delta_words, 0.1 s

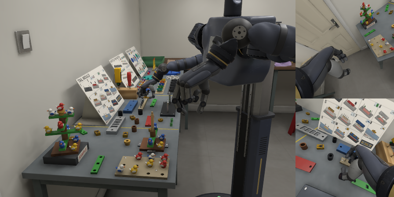R -26 498 1506, -5 95 -32, -99 -1 14, 21, tips 16 22 107, 17 71 108, 6 44 74, -10 40 66, -21 39 59. L 111 242 640, 0 100 0, 100 0 1, 28, tips 14 -25 125, 23 -68 125, 6 -68 125, -10 -40 66, -21 -39 60. Base. Camera 1374, -1 31 95, 100 3 0

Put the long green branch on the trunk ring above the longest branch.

R right 17 down 6 away 49 tipnear 1 cw 1 close 2t500502499i500496499m500500500r500500499l500500499 L right 0 open 1t500500500i501500501m500501500r500500500l499500499 B500500500
